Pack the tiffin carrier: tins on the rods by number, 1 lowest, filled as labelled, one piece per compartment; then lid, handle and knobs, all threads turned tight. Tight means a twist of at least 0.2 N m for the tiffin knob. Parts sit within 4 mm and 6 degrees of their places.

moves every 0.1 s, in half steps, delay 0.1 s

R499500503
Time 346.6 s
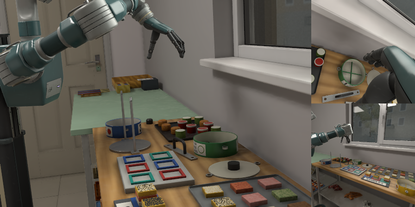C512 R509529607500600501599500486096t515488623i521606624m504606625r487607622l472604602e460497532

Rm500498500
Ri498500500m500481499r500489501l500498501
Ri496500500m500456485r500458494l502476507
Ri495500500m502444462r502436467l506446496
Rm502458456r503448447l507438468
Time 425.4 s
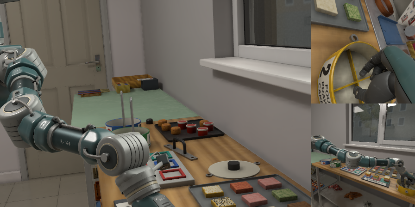C512 R503608396491599486582500443012t515528624i516566626m507544574r490541566l478539560e424552470

hold
hold
R499504504
Ri499500500
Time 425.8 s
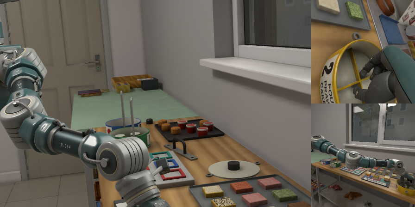C512 R503609396491599486582499443012t515528624i515565625m507544574r490541566l478539560e425553470

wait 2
Ri500501500
Rt500503500i500497500
Rt500504500i500496500
hold
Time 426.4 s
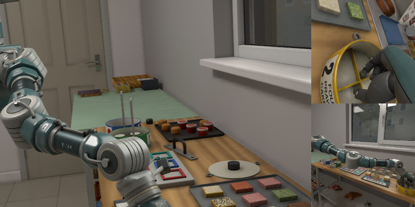C512 R503609396491599486582499443012t515528624i515565625m507544574r490541566l478539560e425553470

Rt501504500i501495500
Ri501494500
Rt500503500
Rt500498500i501493500
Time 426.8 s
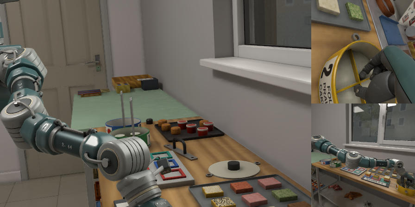C512 R504609396491599486582499443006t515532624i515562626m507544574r490541566l478539560e425553470

Rt500499500i501492499
Ri501492499
Rt500503500i501494499
Rt500508498i501493497m500500499r500500498l501500499
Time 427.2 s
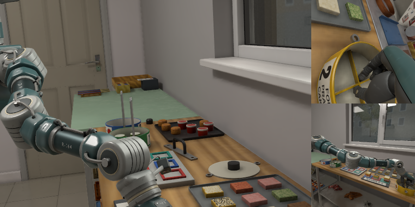C512 R504609396492599486582499443006t515529625i516556626m507544574r490541566l478539560e425553470

Rt501511497i502491496m500500497r500500497l501500497
hold
Rt501509498m500500497r500500497
Rm500500497r500500497l501500498
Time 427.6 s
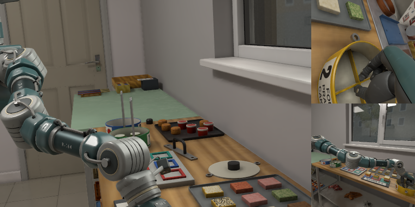C512 R503609396491599486582499443002t515532624i517553625m507544571r490541563l479539557e425553470

Rm500500497l501500498
Rm500500497r500500497l500500498
R495498504m500500497l500500498
R495480504m500500497r499500497l500500498
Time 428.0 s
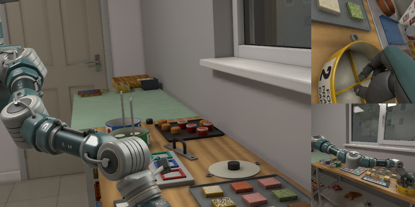C512 R503609396491599486582499443002t515532624i517553625m507544568r491540560l479539555e425553470

R496456508
R500422523500494500500m500500497r500501498l500501498
R499406545500488500500
R499414575500478500500
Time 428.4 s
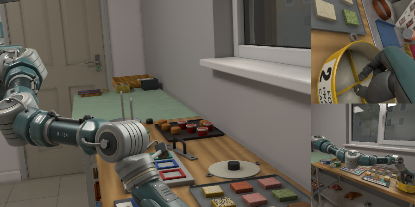C512 R503599398491599486584500445001t515533624i517553625m507544564r490541558l479540552e421550468

R500432596500470500500m500501499r499501499l500501499
R502444606500466500500
R501450610502466499500
R502452612502464499500r500501499l500501499
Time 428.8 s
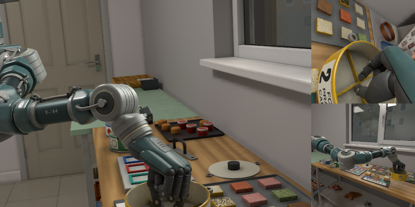C512 R503584420495599483594499467002t515533624i517553625m507545563r490542557l478541551e406548465

R501452610503464501500
R501452610503464501500
R501452610502464499500
R501452610502466499500e500500500
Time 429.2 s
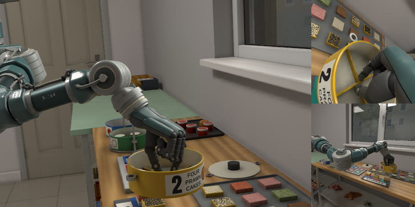C512 R503576440499599483599499489002t515533624i517553625m507545563r490542556l478542551e401547465

R503452609500466500500
R503452609502464499500
R503452609502464499500
R501452610503464501500
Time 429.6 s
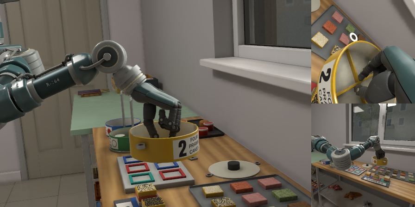C512 R503565465504599483598499517002t515533624i517553625m507545563r490542556l478542551e401545465

R501452610501464502500
R503450609500466500500e538492499
R502452607502466499500
R501454604502466499500
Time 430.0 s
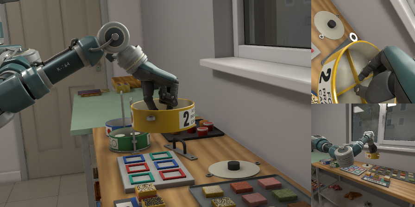C512 R504556484508598484592499539002t515533624i517553625m507545563r490542556l478542551e405543464

R499460592500470500500
R500468570500478500500t502508498r500501500
R502478546503486501500
R499490522
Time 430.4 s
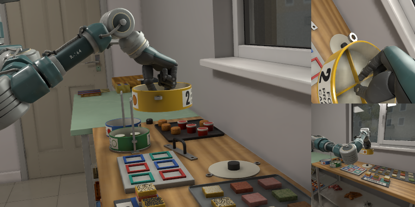C512 R504549501511598486583499556002t515533624i517553625m507545563r490543556l478542551e413540465

R498496507500498500500
hold
hold
hold
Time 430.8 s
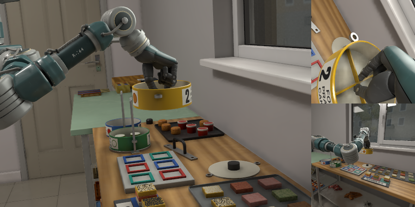C512 R504549503511599487582499557002t516533624i517553625m507545563r490543556l478542551e415540465

hold
R500496500
hold
hold
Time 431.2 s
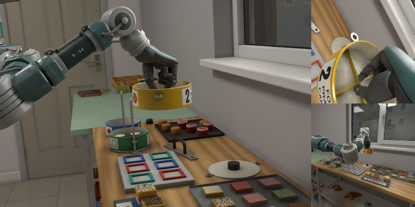C512 R504549502511599487582499557002t516533624i517553625m507545563r490543556l478542551e415540465

hold
B501502500
B503507500
B508517500
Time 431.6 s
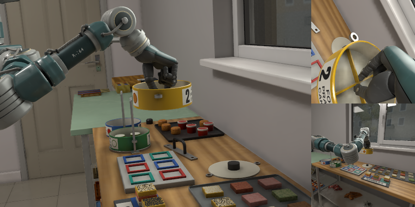C512 R504549503511599487582499557002t516533624i517553625m507545563r490543556l478542551e415540465

B513528500
B518539501
R497496510 B521547501
B524554501
